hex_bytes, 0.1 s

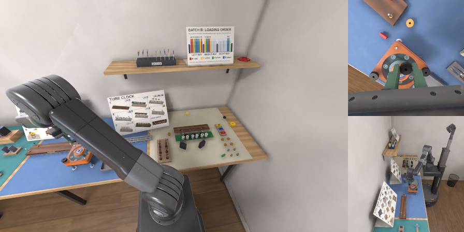R -594 566 428, 1 100 0, 60 0 80, 25. Base. Head -9 41. Camera 723, 0 66 75, 100 0 0

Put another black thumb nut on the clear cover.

85A7CA877800800800FED800800800800800
